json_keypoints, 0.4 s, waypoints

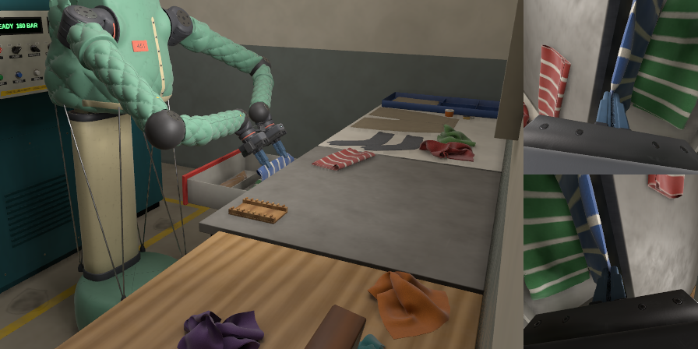R 604 145 809, 62 4 -79, 79 4 62, 3. L 594 302 809, 62 -5 -78, -79 -5 -62, 3. Base. Camera 1506 -1450 1393, -48 82 -32, 86 51 2
{"right": {"points": [529.7, 140.8, 903.4, 594.5, 144.9, 801.9, 612.7, 145.9, 816.1]}, "left": {"points": [519.8, 308.2, 903.2, 585.1, 301.5, 802.1, 603.1, 302.5, 816.2]}, "base": [0.0, 0.0, 0.000]}

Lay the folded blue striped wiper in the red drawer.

{"right": {"points": [455.4, 136.6, 825.7, 526.1, 140.5, 728.2, 542.4, 141.5, 742.5]}, "left": {"points": [445.4, 303.1, 824.9, 516.6, 297.1, 727.8, 533.4, 298.0, 742.7]}}
